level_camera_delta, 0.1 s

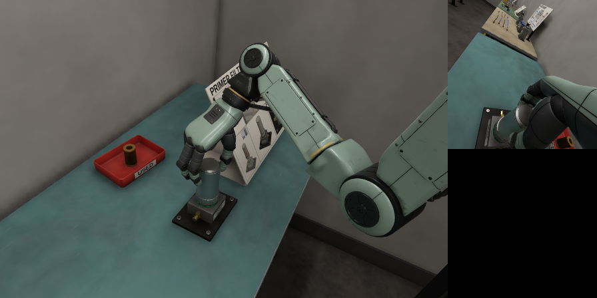R 7 491 525, 0 100 0, -82 0 -57, 54, tips 20 20 149, 30 92 150, 8 93 150, -13 48 80. Camera 636, 5 63 78, 100 -9 0

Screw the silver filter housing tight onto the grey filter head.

R500500500500500499498t500502500i500498500m500498500r500500499
